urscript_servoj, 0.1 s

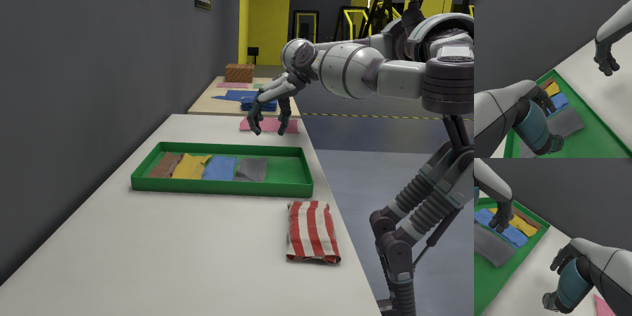R joints 107 26 -87 123 44 -95 91, 618 78 132, 2 1 -100, 100 4 2, 54, tips 21 21 153, 30 95 155, 6 95 154. L joints 98 73 -76 131 51 -70 60, 623 280 133, 2 0 -100, -100 5 -2, 54, tips 21 -21 153, 30 -95 155, 6 -95 155. Torso joints 451. Base. Camera 637 1586 465, 7 -95 -32, -100 -8 2
servoj([1.8695, 0.4581, -1.5101, 2.1435, 0.7754, -1.6625, 1.5879]) # right
rq_move(140) # right
set_thumb([0.021, 0.021, 0.153]) # right
set_index([0.030, 0.095, 0.155]) # right
set_middle([0.006, 0.095, 0.154]) # right
servoj([1.7068, 1.2774, -1.3182, 2.2920, 0.8969, -1.2194, 1.0506]) # left
rq_move(140) # left
set_thumb([0.021, -0.021, 0.153]) # left
set_index([0.030, -0.095, 0.155]) # left
set_middle([0.006, -0.095, 0.155]) # left
set_torso([0.451])
set_base([0.000, 0.000, 0.0000])

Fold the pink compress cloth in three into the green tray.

servoj([1.8794, 0.5697, -1.4976, 2.2006, 0.8079, -1.6320, 1.5454]) # right
set_middle([0.006, 0.096, 0.154]) # right
servoj([1.7265, 1.1728, -1.3167, 2.3095, 0.8791, -1.3185, 1.1297]) # left
set_thumb([0.021, -0.020, 0.153]) # left
set_base([0.000, 0.000, -0.0001])
